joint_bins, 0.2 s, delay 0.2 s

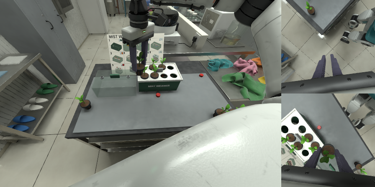R joints 115 33 -104 85 -69 91 25, 505 -174 254, 0 1 -100, -42 91 0, 54. L joints 105 81 -72 123 111 -115 -10, 311 360 291, 0 0 -100, -84 -54 -1, 20. Torso joints 366. Base. Head -23 52. Camera 140 -29 528, 57 -24 -78, -39 -92 0

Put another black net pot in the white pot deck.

131 145 121 123 124 131 105 104 128 128 128 128 128 129 128 39 129 128 128 128 128 128
